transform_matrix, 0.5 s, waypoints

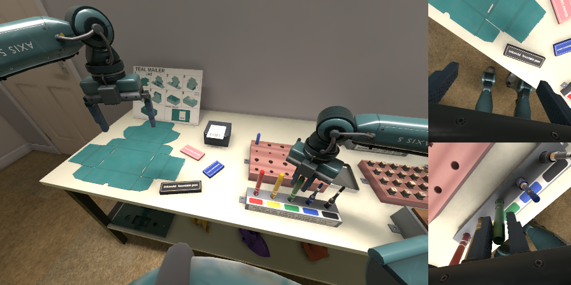R 341 -314 123, 1 -1 -100, -84 -55 -1, 20. L 506 139 280, 0 0 -100, 0 -100 0, 110. Base. Camera 113 -16 512, 76 -14 -64, -19 -98 0
right matrix: 0.549 -0.836 0.011 0.341 -0.836 -0.549 -0.007 -0.314 0.012 -0.005 -1.000 0.123; gripper: 0.020
left matrix: 1.000 0.001 0.001 0.506 0.001 -1.000 0.000 0.139 0.001 0.000 -1.000 0.280; gripper: 0.110
base: 0.000 0.000 0.000

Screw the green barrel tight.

right matrix: 0.991 0.131 0.003 0.341 0.131 -0.991 -0.003 -0.314 0.003 0.003 -1.000 0.124
left matrix: 1.000 0.000 0.001 0.506 0.000 -1.000 0.000 0.139 0.001 0.000 -1.000 0.281
base: 0.000 0.000 0.001
